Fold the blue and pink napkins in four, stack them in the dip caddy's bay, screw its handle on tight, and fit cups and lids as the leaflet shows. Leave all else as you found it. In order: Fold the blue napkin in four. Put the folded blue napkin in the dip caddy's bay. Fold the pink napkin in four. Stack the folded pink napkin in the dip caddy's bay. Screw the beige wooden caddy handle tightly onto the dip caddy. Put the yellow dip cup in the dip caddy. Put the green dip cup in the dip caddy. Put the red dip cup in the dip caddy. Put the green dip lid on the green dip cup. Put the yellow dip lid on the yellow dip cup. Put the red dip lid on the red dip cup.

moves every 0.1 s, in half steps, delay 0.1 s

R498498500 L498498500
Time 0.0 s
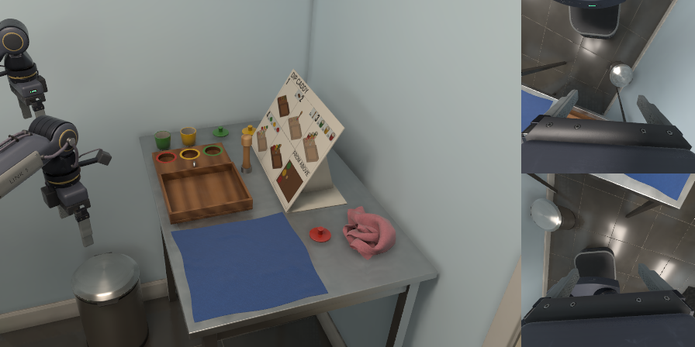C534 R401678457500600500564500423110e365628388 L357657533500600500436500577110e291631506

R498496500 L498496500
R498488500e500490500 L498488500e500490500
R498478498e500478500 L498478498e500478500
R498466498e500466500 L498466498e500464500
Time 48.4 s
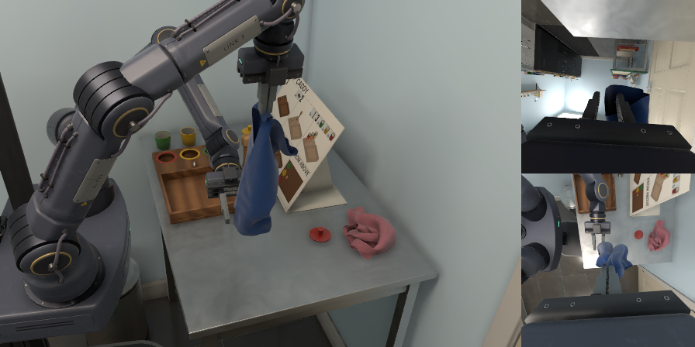C534 R502610468494598519595500531002e444582418 L488682470518531407598501519030e439619577

hold
hold
hold
hold
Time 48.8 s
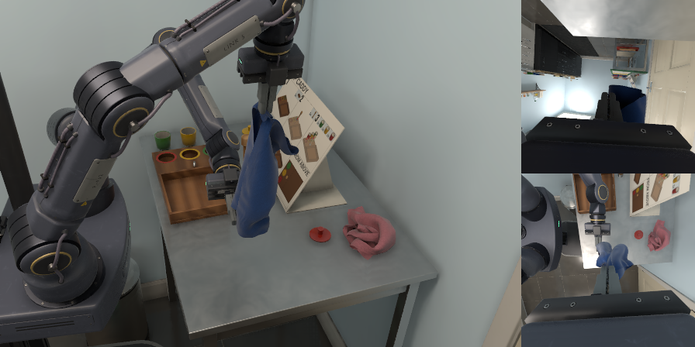C534 R502610468494598519595500531002e444582418 L488682469518531407598501519002e440620576

L498500500
hold
R498500498 L498498500502500500500
R501498494502500500500 L497490504504500501500
R504496487504500501500 L497480508508500501500
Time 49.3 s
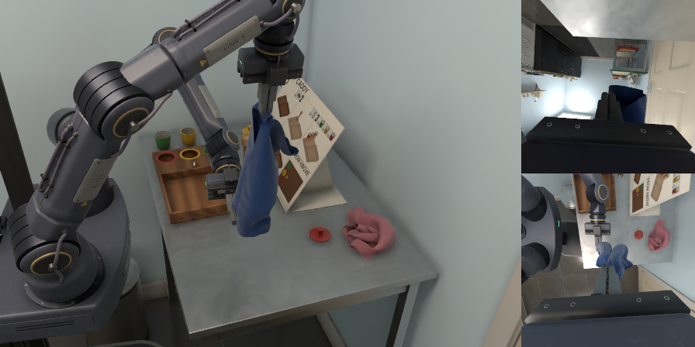C534 R502610468494598519595500531002e444582418 L488682469518532407598501519002e440619576

R508494479508500501500 L497468516514500502500
R511492469512502502500 L498456522518498503500
R515492460515502505500 L499440532524498504500
R518496454517502505500 L497428540530498505500
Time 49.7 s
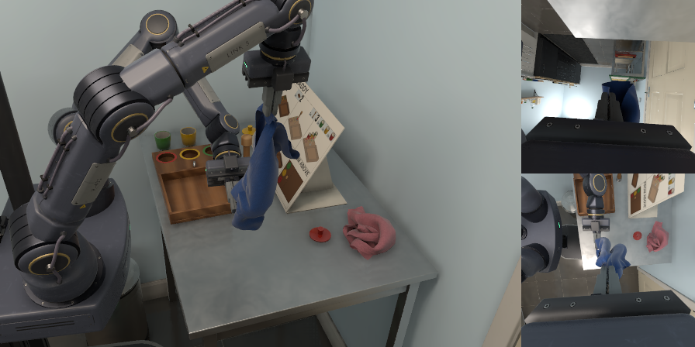C534 R505609463492597525596500530002e445582415 L488675473518541411598501520002e434607572

R518508452519502505500 L500414549536496506500
R516522454521502506500 L499406553539496509500
R511540459523502506500 L499398557541496509500
R506554466525502506500 L498400559541496509500
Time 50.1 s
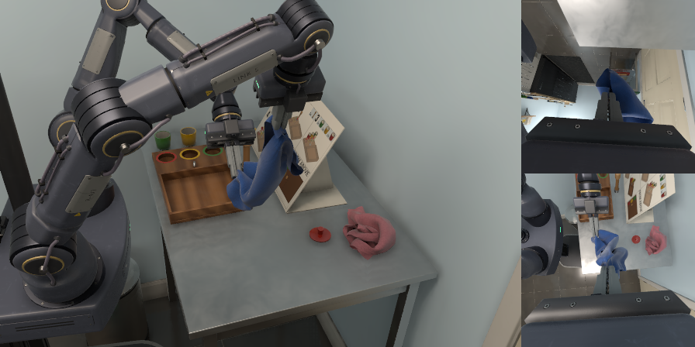C534 R509612454489591539596500529002e445584408 L488657483517563424597500523002e417585559

R497564483525502506500 L500402559541494509500
R489566502525502506500 L500400561543494511500
R480558525523502506500 L500400559543496511500
R475550542523502508500 L500398561543496511500
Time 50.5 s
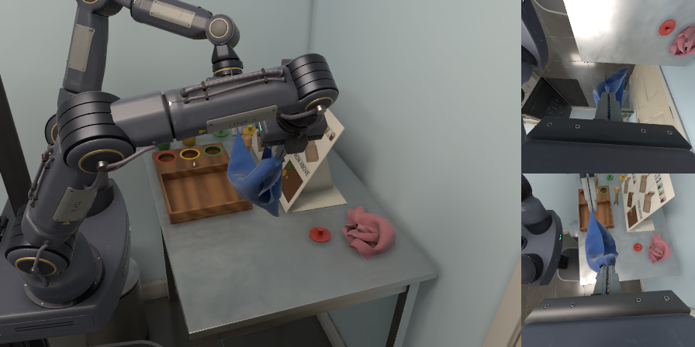C534 R508625452485582555596499527002e442584399 L488636495515583447596500526002e405577551

R473534554521502506500 L499408555538496513500
R474520558521502506500 L500418549535496512500
R476506559517502505500 L499432540529496509500
R479498555513502504500 L499444532523498506500
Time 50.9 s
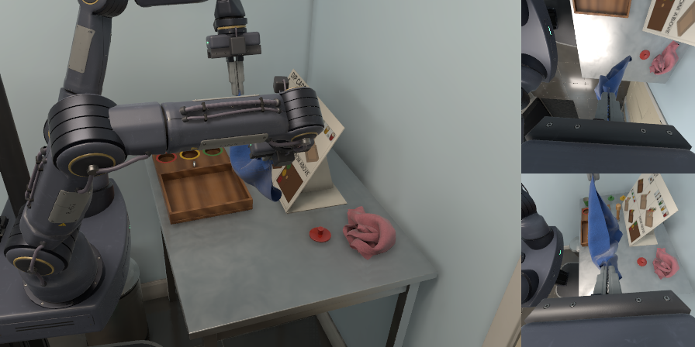C534 R503632462482572567597500526002e440584396 L488618506509595470596500529002e408576547

R483494544510500502500 L498462522517500505500
R487494530506500501500 L497474516512500504500
R492496513504500501500 L497488508
R495498505 L497494504
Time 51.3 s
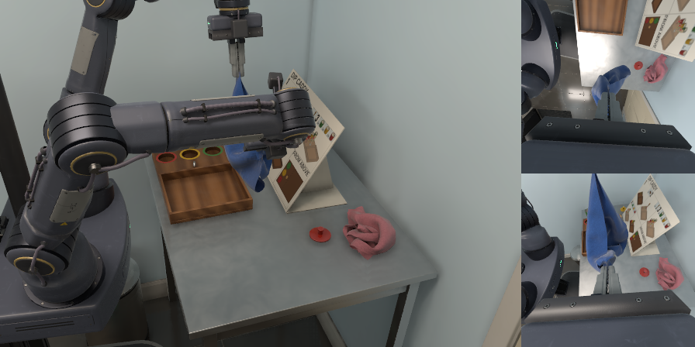C534 R500631470481568571597500525002e440584397 L488610511506598481595500530002e412577543

hold
hold
hold
hold
